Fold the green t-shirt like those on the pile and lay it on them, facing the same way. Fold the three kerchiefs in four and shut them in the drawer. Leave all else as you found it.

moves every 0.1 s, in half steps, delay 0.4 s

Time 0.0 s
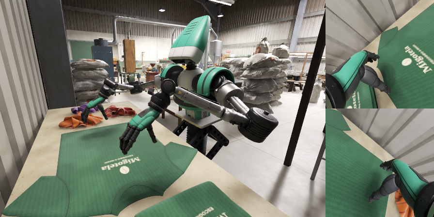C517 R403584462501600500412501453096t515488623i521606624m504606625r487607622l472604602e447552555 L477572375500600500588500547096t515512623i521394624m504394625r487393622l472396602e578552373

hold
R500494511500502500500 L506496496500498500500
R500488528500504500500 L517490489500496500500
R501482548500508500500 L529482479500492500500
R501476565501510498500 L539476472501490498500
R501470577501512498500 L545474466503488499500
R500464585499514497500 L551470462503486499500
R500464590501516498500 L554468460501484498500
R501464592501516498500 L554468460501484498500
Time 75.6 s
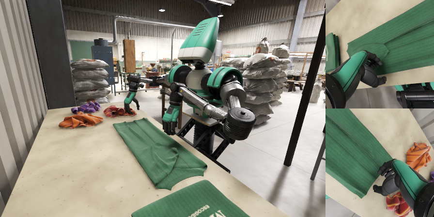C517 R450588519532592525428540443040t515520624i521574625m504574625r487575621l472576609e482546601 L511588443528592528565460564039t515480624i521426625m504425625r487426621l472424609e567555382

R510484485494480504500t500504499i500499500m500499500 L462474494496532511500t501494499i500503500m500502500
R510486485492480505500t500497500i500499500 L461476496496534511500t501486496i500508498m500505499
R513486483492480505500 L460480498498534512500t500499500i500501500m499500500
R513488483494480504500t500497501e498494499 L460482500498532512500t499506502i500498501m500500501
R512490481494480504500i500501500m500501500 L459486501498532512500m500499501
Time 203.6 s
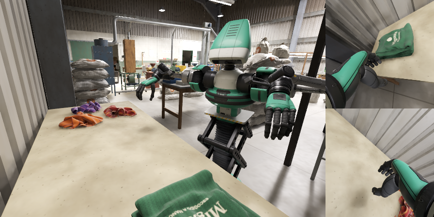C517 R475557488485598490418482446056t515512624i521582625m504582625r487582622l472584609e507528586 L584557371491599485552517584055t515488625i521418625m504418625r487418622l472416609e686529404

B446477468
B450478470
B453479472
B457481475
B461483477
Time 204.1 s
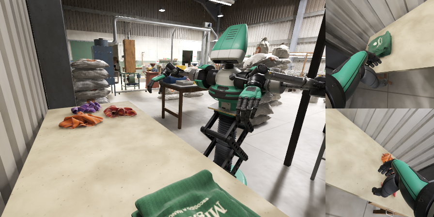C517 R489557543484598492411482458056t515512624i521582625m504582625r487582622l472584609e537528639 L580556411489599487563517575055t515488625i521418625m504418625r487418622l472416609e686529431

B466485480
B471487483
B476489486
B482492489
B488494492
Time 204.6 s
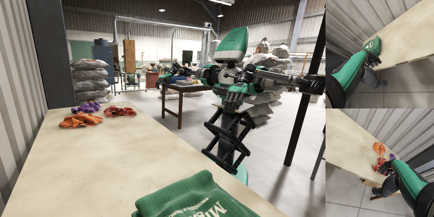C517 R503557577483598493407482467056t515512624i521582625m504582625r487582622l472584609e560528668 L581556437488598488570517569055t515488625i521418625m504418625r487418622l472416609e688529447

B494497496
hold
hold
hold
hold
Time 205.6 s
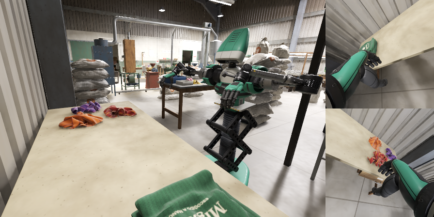C517 R508557589483598494406482470056t515512624i521582625m504582625r487582622l472584609e569528679 L582557447487599488573517567055t515488625i521418625m504418625r487418622l472416609e689529454

R548504458508488484500t500499500i500499500m500498500l501497500 L487504580510516485500t500500499i500501500m500502500r500501500l500502500
R551506455507488481500t500502500i500497500m500496500r500497500 L484504586512518485500t500500499i500501500m500501500r500501500
R549506456506488483500t501508498i500494499m500496499l500498500 L483504584511518487500t501487497i500508499m500506499
R545504461506490485500t502524494i500487497m500493498 L484504575509518486500t500501501i500501500m500502500
R537502469505492487500t500499500i500501500m500499500 L488502560509514488500t500498501i500501500m500501500e458476499
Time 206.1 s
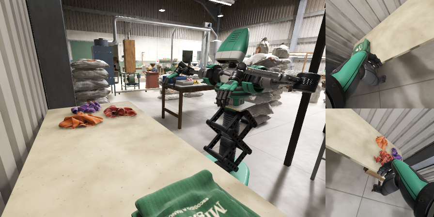C517 R518558581494600498408494462035t515523624i521572625m504573625r487572622l473574609e563526674 L580558463496600496581506559032t516476623i521429625m504428625r487429622l472427609e681525451

R528502476504494491500t500504500i500498500m500497500 L492502544507510492500t499506502i500497501m500498501
R516500487502496494500t499488503i500506502m500503501 L497500525
hold
hold
hold
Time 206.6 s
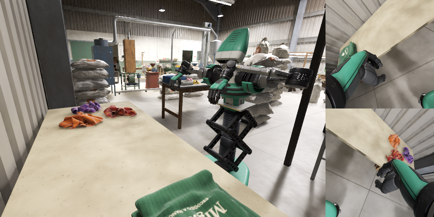C517 R530559572507600504411508455021t516531623i521566624m504567625r487570622l473572609e556523666 L577559482507600504588492547027t515474624i521432625m504431625r487430622l472428609e670520450

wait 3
R499500502
hold
hold
R500500500
hold
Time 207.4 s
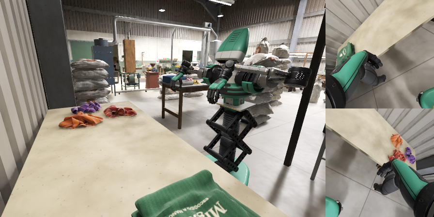C517 R530559571508600504412509454030t515525624i521569625m504570625r487570622l473572609e556523665 L577559483507600504588491546029t515476624i521431625m504430626r487430622l472428609e669520450

B501498500
B504494500
B509488500
B515481500
B520474500
B524468500
B528463500
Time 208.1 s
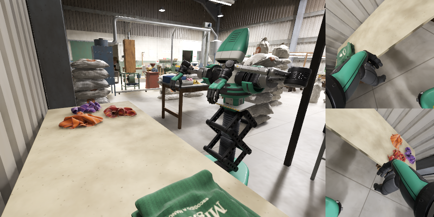C517 R529559572508600504412509454030t515525624i521569625m504570625r487570622l473572609e553523667 L575559483507600504588492546029t515476624i521431625m504430626r487430622l472428609e666520452

B532458501
B535454501
B537450500
B539447500
B541445500
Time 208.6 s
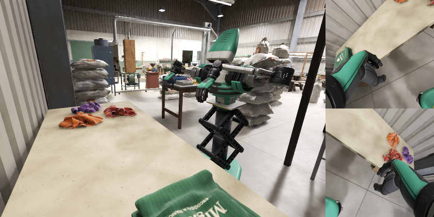C517 R510559581508600504412509454030t515525624i521569625m504570625r487570622l473572609e532523677 L556559492507600504588492546029t515476624i521431625m504430626r487430622l472428609e646520461

B542445500
B542445501
B542445501
B541446500
B538448500
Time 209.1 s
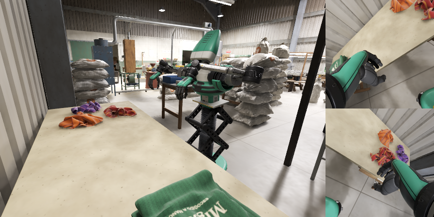C517 R478559596508600504412509454030t515525624i521569625m504570625r487570622l473572609e500523692 L524559508507600504588492546029t515476624i521431625m504430626r487430622l472428609e614520477

B536451500
B534456500
B530460500
B526465501
B522471501
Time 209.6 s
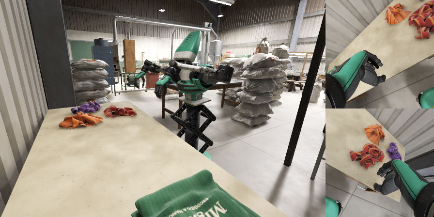C517 R444559612508600504412509454030t515525624i521569625m504570625r487570622l473572609e467523707 L491559523508600504588491547029t515476624i521431625m504430626r487430622l472428609e581520492

B517477500
B512483500
B508490500
hold
hold
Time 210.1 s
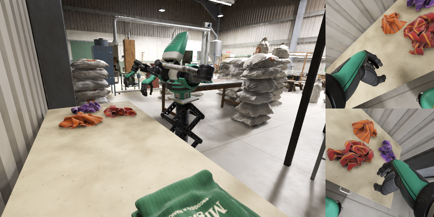C517 R422559622508600504412509453030t515525624i521569625m504570625r487570622l473572609e447523717 L469559533508600504588491547029t515476624i521431625m504430626r487430622l472428609e561519502

hold
hold
hold
hold
hold
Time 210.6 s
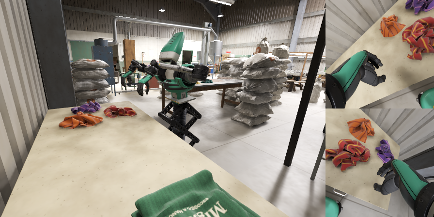C517 R419559623508600504412509453030t515525624i521569625m504570625r487570622l473572609e444523718 L466559535507600504588491547029t515476624i521431625m504430626r487430622l472428609e558519503

hold
R506506489499496502500t500497500i500502500m500502500r500502500l500502500 L491508507499504502500t500501500i500499500m500499500r500499500l500499500
R510518478499492502500 L479518516499508502500
R513528466499488502500i500502500 L469528520499512502500
R516534459497484501500 L461534524499516504500
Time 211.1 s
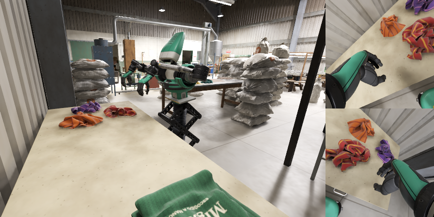C517 R419559624508600504412509454030t515525624i521569625m504570625r487570622l473572609e444523718 L466559535507600504588491547029t515476624i521431625m504430626r487430622l472428609e559520503

R520540452497482503500 L459542529499518504500
R523546451496480505500 L457546533499520504500
R522550453496478505500 L458550531500520506500
R521552455497478503500 L460552532500520506500
R519554456497480503500e485512473 L463554531498520506500e463510501
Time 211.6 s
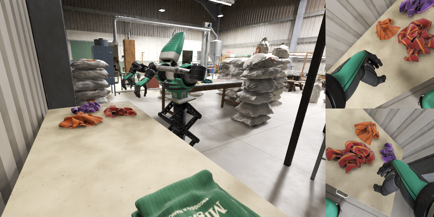C517 R422566616506600504417507444034t515522624i521571626m504572625r487572622l473574609e440524713 L458566540506600502593494537031t515476624i521430626m504430626r487429622l472427609e550520503

R517556460496480505500 L466556528498520506500e467510502
R519556462496482505500 L469556527500518506500
R518556464497484503500 L471556525500516504500
R515552467497488501500 L476554525499512504500
R511550472500492500500 L481552521499510502500
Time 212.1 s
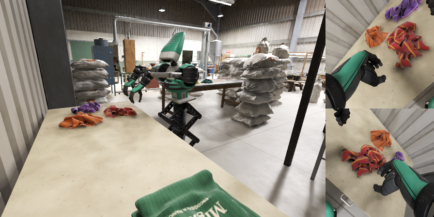C517 R427580603502600502430502429035t515522624i521571626m504572625r487572622l473574609e435529705 L447580549502600500598498519031t515476624i521430626m504430626r487429622l472427609e539523504

R510542480500494500500e493514478 L485542516
R508532486e496510488 L489530511500504500500
R505518493497498501500e498504493 L495516507
hold
R500498500500500500500
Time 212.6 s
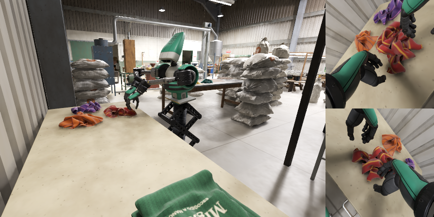C517 R431595594500600501439501421035t515522624i521571626m504572625r487572622l473574609e432535697 L440595555500600500600500507031t515476624i521430626m504430626r487429622l472427609e531529505

hold
hold
R500504500 L500504500500498500500
R500512500500498500500 L501512498500496500500
R500520500 L501518498500492500500
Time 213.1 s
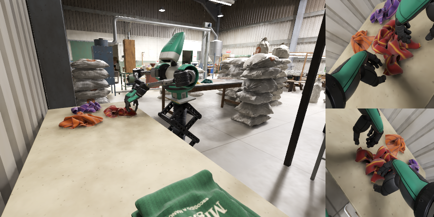C517 R432598592500600500440500420035t515522624i521571626m504572625r487572622l473574609e432535696 L439598556500600500600500505031t515476624i521430626m504430626r487429622l472427609e529529506

R500524500500498500500 L499522497500490500500
R502528501500498500500 L499526497499490502500
R502530501500498500500 L501528498500490500500
R503530499500498500500 L501526498500490500500
R501526498 L501524498500490500500
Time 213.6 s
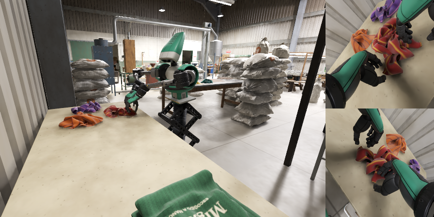C517 R432601592500600500441500420035t515522624i521571626m504572625r487572622l473574609e432537695 L439601556500600500600500510031t515476624i521430626m504430626r487429622l472427609e528531506

R500522500500498500500 L500520500500492500500
R500514500 L500514500500494500500e492502503
R502510501
Rm500501501 Li500499500
L501506498
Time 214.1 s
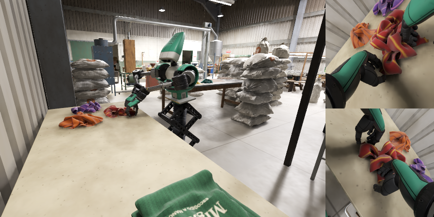C517 R432609592500600500442500419035t515522624i521571626m504571625r487572622l473574609e432540695 L439608555500600500598500519031t515476624i521430626m504430626r487429622l472427609e526535507

Rt500500501i501501500 Lt500501500
Rt500502501i501498500m500499501r500497500l500497500 Lt500498500i500502500m500503500r500503500l500503500
Rt500504500i500495500m500496500r500495500l500495500 Lt500496500i500505500m500505500r500505500l500505500
Rt500505500m500496500r500495500l500495500 Lm500505500r500505500l500505500
Rt500506500i500495500m500496500r500495500l500495500 Lt500495500i500505500m500505500r500505500l500505500
Ri500495500m500496501r500495500l500495500 Lt500495500i500505500m500505500r500505500l500505500
Rt501507500i500495500m500496501r500495500l500495500 Lt500495500i500505500m500505500r500505500l500505500
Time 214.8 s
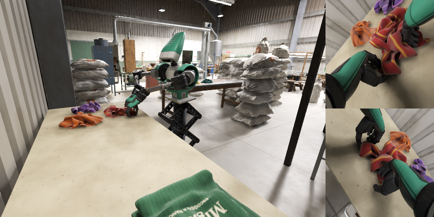C517 R432609592499600500442499418033t515523625i521570625m504570625r487570622l472572609e432540694 L439609555500600500598500521030t515476624i521431625m504431625r487430622l472429609e526535507

R497510501500500500500t501508499i500495500m500496500r500495500l500495500 Lt500494500i500505500m500506500r500505500l500505500
Rt501509499i500495500m500495500r500495500l500495500 Lt500493500i500505500m500506500r500505500l501505500
Rt501509499i500495500m500495500r500495500l500495500 Lt500492499i500505500m500506500r500505500l501505500
Rt501508499i500494500m500496500r500495500l500495500 Lt501490499i500506500m500506500r500505500l500505500
Rt501507500i500494500m500496501r500495500l500495500 Lt501490499i500506500m500506500r500505500l500505500
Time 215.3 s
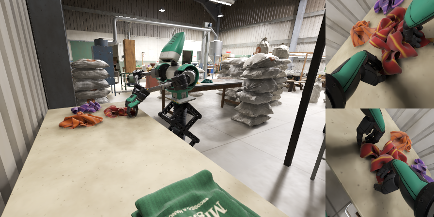C517 R433609592500600500443500418023t514525625i521562625m504563625r487562622l472564609e432540694 L440608555500600500598500521020t515474625i521439625m504439626r487439622l472437609e526535507

Rt500507500i500494500m500496501r500494500l500495500 Lt500491499i500506499m500506499r500505500l500505500
Rt500506499i500494499m500496500r500494500l500495500 Lt500491499i500506499m500506499r500505500l500505500
Rt500508499i500493499m500495500r500494500l501495500 Lt500491499i500505499r500506500l500505500
Rt500508499m500495500l501495500 Lt500491499i500504499l500504500
Rm500495500 Lt501490499
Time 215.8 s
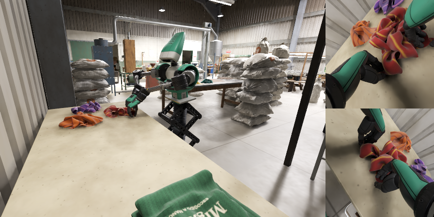C517 R432609592499600500443499418008t515533625i521554626m504556625r487554622l472556609e432540694 L439608555500600500598500521006t515469625i521447626m504449626r487446622l472445609e526535507

Rt500509499m500495500 Lt501487497m501503499
Rt500509499m500497500r500499500 Lt503473489i498512495m501508496
Rt500510499 Lt505460480i497519491m502512494
Rt501513497m500498499 Lt506456476i498522489m502513493
Rt503527489i498490496m501493497 Lm503512493
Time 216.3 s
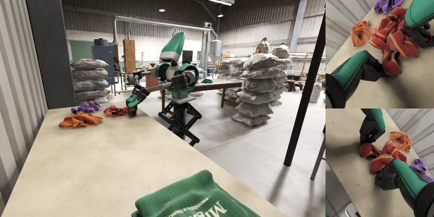C517 R433609592500600500443500418000t515536625i521548625m504549625r487547622l473549609e432540695 L439608555500600500598500521000t514465626i521450625m503451626r487453622l472451609e526535507

Rt505542480i497481491m501489494
Rt505544476i497478488m501488493 Lt506463479
Rt506540478i498476488
Li497523488
Ri496477488
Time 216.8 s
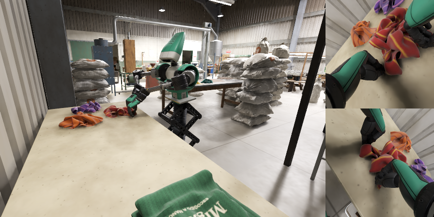C517 R433609592500600500443500418000t515542625i520550626m504546625r487547622l473549609e432540694 L439608555500600500598500521000t514457624i522449626m504457623r487453622l472451609e526535507

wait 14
R500500500 L501498498
R500488500 L501488498
R499472502m500491495 L501474498
R499462502 L503460497
R499456502e500476506 L504454495499500502500
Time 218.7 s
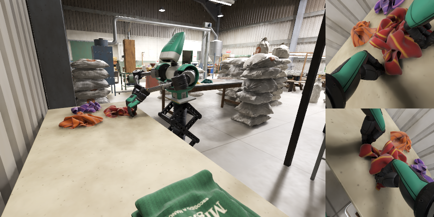C517 R433609592500600500443500418000t515546624i522550626m505545624r487547622l473549609e432540695 L439608555500600500598500521000t514457624i522449626m504457624r487453622l472451609e526535507

R499452504499502502500e501474509 L505454493
R496452505497506501500e502478511 L505454491499498502500
R493454506497508503500t501496500i499500499m500506501r500504500l500504500 L506454489499498504500
R490454509497508503500 L507454488499498504500
R486454510497510503500t501497500i499499499 L507452488500498504500e524480494
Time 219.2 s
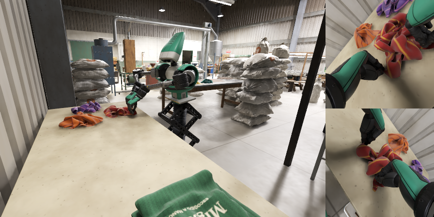C517 R432602592500600500443500418000t514547624i522550626m504545624r487547622l473549609e432537696 L440601554500600500598500521000t514456624i522448626m504457624r487453622l472451609e528532506

R483454511497510503500t502521491i498486495m501498499 L509454486500498506500e528480494
R481456512497508503500t503524489i498485494m501496498 L510456485498498506500
R479460511497508503500t502513495i499491497m500498499 L509460482499498504500
R481466512497508503500t501501499i500496499m499500500 L508466484499498502500
R483472511497506501500t500499499i501497499m499501500 L508472486499498502500
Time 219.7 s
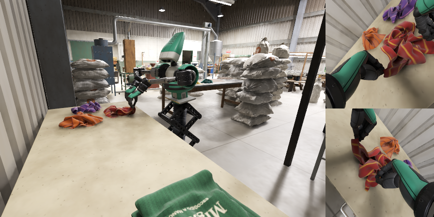C517 R429588595496600497436495423000t515543624i521553626m504549624r487550622l473553609e433531700 L441587551495600499597505522000t514456624i522448626m504457624r487453622l472451609e536526504

R486478508497504501500t500499499i500497499 L506478489499498502500
R492488503t500501499 L504488495
Rt501504499
hold
Rt501504499m500499500
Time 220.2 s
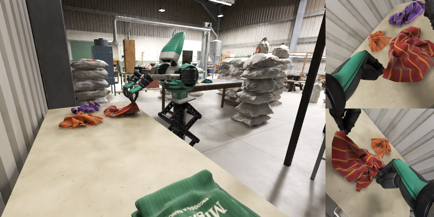C517 R424578597494600494431492428000t514543624i522551626m504549625r487551622l473553609e435529704 L444577547492600498597508524000t514456624i522448626m504457624r487453622l472451609e541524503

hold
Rt501503499
Ri500501500
Rm501500500
hold
L500500500
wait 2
Rt500503498i501501500
hold
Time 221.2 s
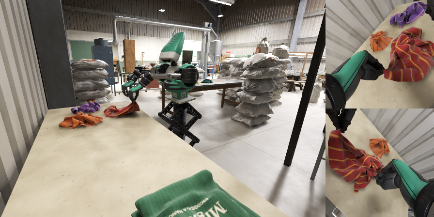C517 R423578598494600494431491428000t514541623i522549625m504550625r487551622l473553609e435529704 L444577546492600498597508524000t514456624i522448626m504457624r487453622l472451609e541524503

Rm500499500
Ri501503501
R503506499t500501500i501505501m500502500r500503500l499503500
R505514498503500499500t500492501i501512502m500509501r500508500l500506500
R508522495503500497500t500483501i501519502m500513501r500512500l500515500
R511528493503500497500t500483500i500518501m500515500r500515500l500512500
R513536494503500497500t500489500i499511499m500511500l500508500e494504487
R513540494504500495500t501496500i499505498l500505500
R513542494504500495500l500504500
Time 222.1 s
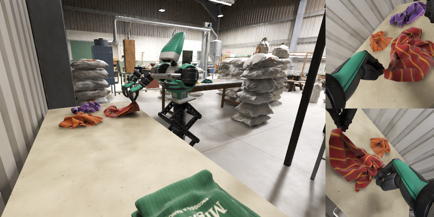C517 R424580597495600495431493428009t514534624i523558628m504557626r487558622l472560609e434530703 L444577546492600498597508524000t514456624i522448626m504457624r487453622l472451609e541524503

R513544494506500496500t501501500i499500499
R510544495
R508544497501500498500
R507542498501500498500i500499500
R506538500i500499500
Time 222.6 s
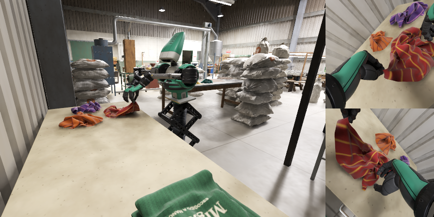C517 R428591596499600499431499428030t514524624i522569626m504568626r487568622l472571609e433533698 L444577546492600498597508524000t514456624i522448626m504457624r487453622l472451609e541524503

R504530500
R504524500
R502514501
hold
hold
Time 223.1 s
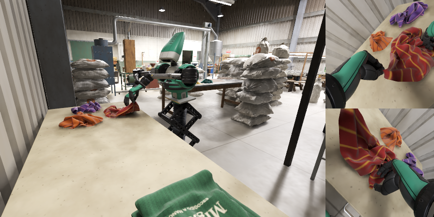C517 R430602595500600500431500428029t515525624i521568626m504568626r487569622l472571609e432538696 L444577546492600498597508524000t514456624i522448626m504457624r487453622l472451609e541524503

R502500501
hold
R500502500
R500506500e499496497
R500512500
R500516500
R500518500
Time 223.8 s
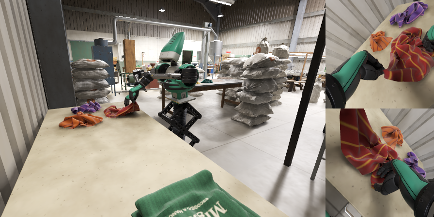C517 R430604595500600500431500428029t515525624i521568626m504568626r487569622l472571609e432539696 L444577546492600498597508524000t514456624i522448626m504457624r487453622l472451609e541524503

R500518500
R500516500
R500512500
Rm500501500
hold
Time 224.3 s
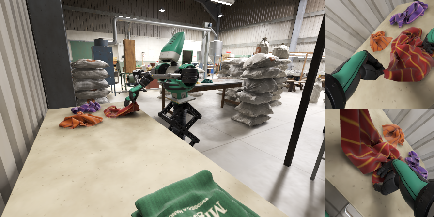C517 R430608595500600500431500428029t515525624i521568626m504568626r487569622l472571609e432540695 L444577546492600498597508524000t514456624i522448626m504457624r487453622l472451609e541524503

Ri500502500
hold
Rt501501500
Rt501500501m500500501r500498500l500499500
Rt500503500i500497500m500496500r500494500l500495500
Rt500504500m500495500
Rt500505500i500496500m500495500r500494500l500495500
Ri500496500m500495500r500494500l500494500
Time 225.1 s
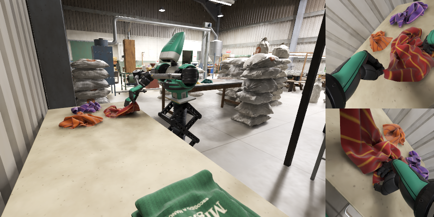C517 R430609595499600500431499428028t515525624i521568625m504568625r487568622l472571609e432540695 L444577546492600498597508524000t514456624i522448626m504457624r487453622l472451609e541524503

Rt501505500m500495500r500494500
Rt501506500i500496500m500495500r500494500l501494500
Rt501507500i500496500m500495500r500494500l501494500
Rt501508499i500496500m500495500r500494500l500494500
Rt501509499i500495500m500495500r500494500l500495500
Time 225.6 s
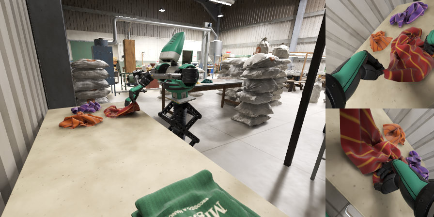C517 R430609595500600500431500428021t514526625i521563625m504560625r487558622l472562609e432540695 L444576546492600498597508524000t514456624i522448626m504457624r487453622l472451609e541524503

Rt501510499i500495500m500495500r500494499l500494500
Ri500495500m500495500l500494500
R501510503t500507500i500494500m500495500
Rt500507500i500494500m500495500
Rt500508499i500499499
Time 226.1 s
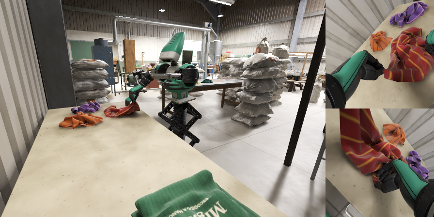C517 R430609595500600500431500428008t515533625i521558626m504553625r487549622l472553610e432540695 L444577546492600498597508524000t514456624i522448626m504457624r487453622l472451609e541524503

Rt500511497i499494498m500496498
Rt502524491i499487495m501492496
Rt504536482i498480492m501489494
Rt505542477i498477489m501486493
hold
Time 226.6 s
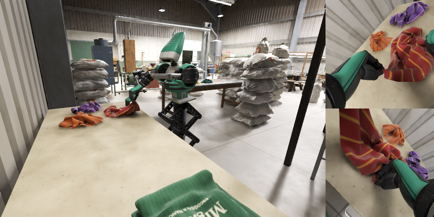C517 R430609595499600500431499428000t515537626i521554626m504549626r487547621l472549609e432540695 L444576546492600498597508524000t514456624i522448626m504457624r487453622l472451609e541524503

hold
hold
hold
Ri498478489
hold
